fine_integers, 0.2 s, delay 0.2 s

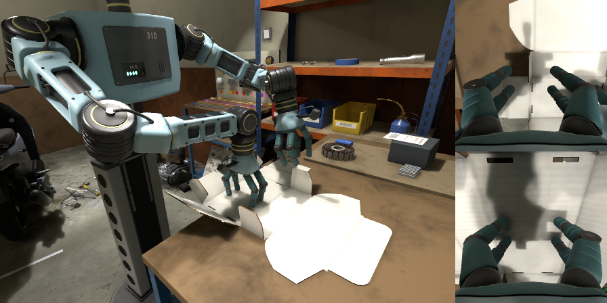R 406 52 867, 0 0 -100, -99 13 0, 69, tips 19 -43 131, 19 43 131, -19 43 131, -19 -43 131. L 508 177 959, 28 -7 -96, -13 -99 3, 57, tips 18 37 131, 19 -37 131, -19 -37 131, -19 37 131. Base. Camera 742 -449 1257, -56 73 -39, 80 59 -6
40615,5228,86702,-20715,23589,-36,6930,1869,-4292,13146,1857,4258,13114,-1857,4299,13112,-1857,-4300,13145,50813,17721,95869,30555,-1970,4451,5749,1835,3686,13126,1857,-3684,13083,-1857,-3664,13073,-1857,3670,13082,0,0,0

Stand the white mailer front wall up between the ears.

40581,5086,85725,-20702,23651,-27,7474,1927,-4418,13179,1857,4581,13119,-1857,4316,13106,-1857,-4475,13109,52236,17456,95535,30770,-2083,4884,5774,1836,3748,13117,1857,-3658,13079,-1857,-3641,13040,-1857,3696,13084,0,-3,-3
